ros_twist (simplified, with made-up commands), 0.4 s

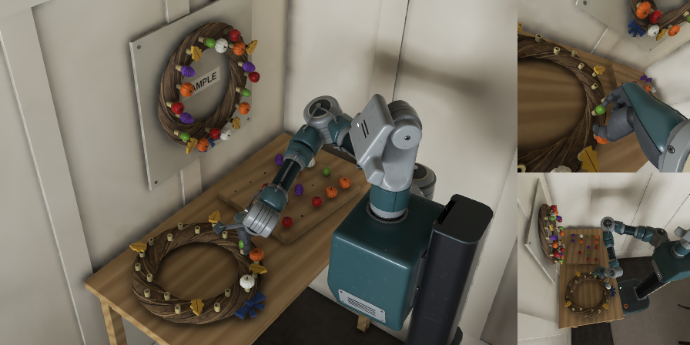R 462 -92 93, 5 -3 -100, 76 -65 5, 25, tips 15 20 124, 15 76 126, 6 44 74, -10 40 66, -22 39 60. Base. Camera -247 903 1317, 43 -65 -62, -83 -56 0

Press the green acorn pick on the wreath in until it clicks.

twist: {linear: {x: 0.017, y: -0.019, z: 0.065}, angular: {x: 0.00, y: 0.00, z: 0.00}}
gripper: {position: 0.025}
thumb: {thumb_x: 0.000, thumb_y: -0.008, thumb_z: 0.000}
index: {index_x: 0.000, index_y: 0.008, index_z: 0.000}
middle: {middle_x: 0.000, middle_y: 0.000, middle_z: 0.000}
ring: {ring_x: 0.000, ring_y: 0.000, ring_z: 0.000}
little: {little_x: 0.000, little_y: 0.000, little_z: 0.000}
cmd_vel: {linear: {x: 0.000, y: 0.000}, angular: {z: 0.000}}
